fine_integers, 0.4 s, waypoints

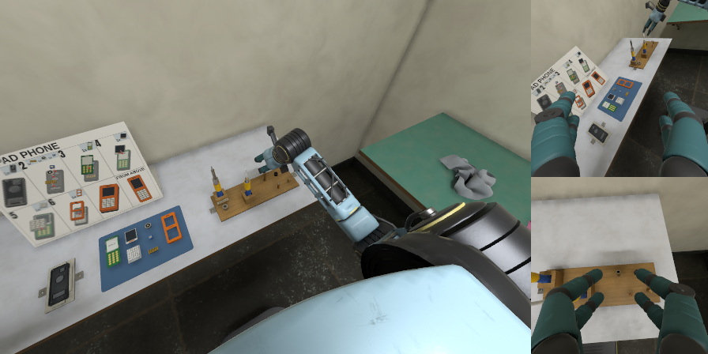R 535 -279 160, 55 -4 -83, -6 -100 0, 43, tips 19 -30 131, 19 29 131, -19 29 131, -19 -30 132. L 321 367 367, 56 -62 -55, -82 -50 -27, 112, tips 19 66 131, 19 -66 131, -19 -66 131, -19 66 131. Base. Head -28 52. Camera 118 -35 703, 54 -29 -79, -48 -88 0
53524,-27934,16010,29890,-945,8965,4296,1857,-2968,13123,1857,2948,13129,-1857,2918,13055,-1857,-3044,13152,32084,36652,36686,21468,-14249,13437,11170,1856,6612,13103,1857,-6616,13100,-1857,-6616,13100,-1857,6615,13100,0,0,0,-4961,9123

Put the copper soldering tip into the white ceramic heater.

52949,-31106,8617,29614,-2451,8726,4359,1857,-3027,13125,1857,2933,13132,-1857,2953,13061,-1857,-3005,13146,32080,36631,36663,21467,-14256,13448,11170,1856,6612,13103,1857,-6616,13100,-1857,-6616,13100,-1857,6616,13100,5,7,3,-4961,9123
